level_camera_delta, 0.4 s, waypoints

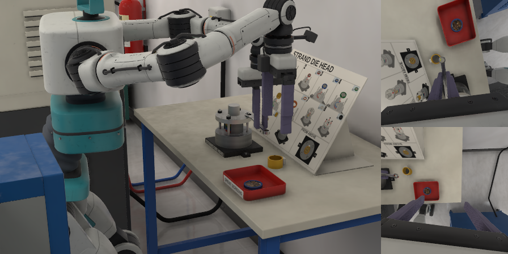R 198 481 1450, 0 100 0, 20 0 -98, 128. L 192 589 1737, 0 100 0, -98 0 -22, 12. Base. Camera 706, -1 32 95, 100 2 0

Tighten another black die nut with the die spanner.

R500500500 L480499504500518500488 B500500500
